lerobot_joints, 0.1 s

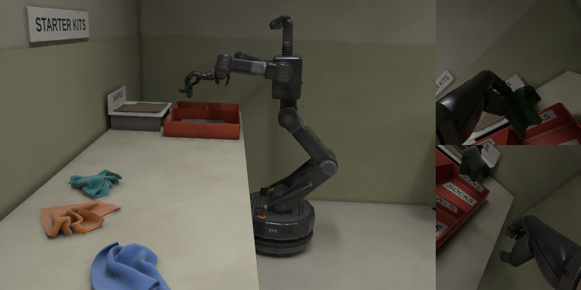R joints 59 75 -46 123 63 -70 38, 455 -311 202, 9 1 -100, 99 15 9, 40, tips 15 19 124, 21 74 125, 4 74 125, -13 75 122, -28 77 109. L joints 99 2 -109 84 19 -86 108, 634 -41 224, 66 12 -74, -73 -13 -67, 7, tips 17 -33 125, 21 -54 126, 4 -54 126, -13 -48 122, -27 -49 109. Torso joints 283. Base. Camera -38 2471 602, 17 -94 -29, -98 -19 4
{"right_j1.pos": 58.9, "right_j2.pos": 74.8, "right_j3.pos": -46.2, "right_j4.pos": 123.4, "right_j5.pos": 63.4, "right_j6.pos": -69.9, "right_j7.pos": 38.2, "right_grip.pos": 41, "right_thumb_x.pos": 15.1, "right_thumb_y.pos": 19.4, "right_thumb_z.pos": 124.0, "right_index_x.pos": 20.7, "right_index_y.pos": 73.8, "right_index_z.pos": 125.1, "right_middle_x.pos": 4.1, "right_middle_y.pos": 74.3, "right_middle_z.pos": 125.0, "right_ring_x.pos": -12.8, "right_ring_y.pos": 74.9, "right_ring_z.pos": 121.6, "right_little_x.pos": -27.6, "right_little_y.pos": 77.3, "right_little_z.pos": 108.7, "left_j1.pos": 98.9, "left_j2.pos": 2.4, "left_j3.pos": -109.2, "left_j4.pos": 83.8, "left_j5.pos": 18.6, "left_j6.pos": -86.0, "left_j7.pos": 107.7, "left_grip.pos": 7, "left_thumb_x.pos": 16.5, "left_thumb_y.pos": -32.5, "left_thumb_z.pos": 124.8, "left_index_x.pos": 21.2, "left_index_y.pos": -54.4, "left_index_z.pos": 126.4, "left_middle_x.pos": 3.6, "left_middle_y.pos": -53.7, "left_middle_z.pos": 126.4, "left_ring_x.pos": -12.8, "left_ring_y.pos": -48.1, "left_ring_z.pos": 122.3, "left_little_x.pos": -27.3, "left_little_y.pos": -49.1, "left_little_z.pos": 109.0, "t1.pos": 282.8, "forward.pos": 0.0, "left.pos": 0.0, "turn_left.pos": 0.0}

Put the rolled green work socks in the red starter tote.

{"right_j1.pos": 58.9, "right_j2.pos": 74.8, "right_j3.pos": -46.2, "right_j4.pos": 123.4, "right_j5.pos": 63.4, "right_j6.pos": -69.9, "right_j7.pos": 38.1, "right_grip.pos": 41, "right_thumb_x.pos": 15.2, "right_thumb_y.pos": 19.2, "right_thumb_z.pos": 124.0, "right_index_x.pos": 20.6, "right_index_y.pos": 74.4, "right_index_z.pos": 124.8, "right_middle_x.pos": 4.1, "right_middle_y.pos": 74.0, "right_middle_z.pos": 124.7, "right_ring_x.pos": -12.7, "right_ring_y.pos": 74.9, "right_ring_z.pos": 121.6, "right_little_x.pos": -27.5, "right_little_y.pos": 77.3, "right_little_z.pos": 108.7, "left_j1.pos": 97.1, "left_j2.pos": 3.0, "left_j3.pos": -110.3, "left_j4.pos": 83.9, "left_j5.pos": 16.6, "left_j6.pos": -85.7, "left_j7.pos": 109.1, "left_grip.pos": 0, "left_thumb_x.pos": 16.7, "left_thumb_y.pos": -52.9, "left_thumb_z.pos": 117.8, "left_index_x.pos": 20.0, "left_index_y.pos": -41.7, "left_index_z.pos": 121.5, "left_middle_x.pos": 4.1, "left_middle_y.pos": -46.5, "left_middle_z.pos": 122.4, "left_ring_x.pos": -12.6, "left_ring_y.pos": -47.0, "left_ring_z.pos": 121.8, "left_little_x.pos": -27.4, "left_little_y.pos": -49.8, "left_little_z.pos": 108.9, "t1.pos": 282.8, "forward.pos": 0.1, "left.pos": -0.2, "turn_left.pos": 0.0}
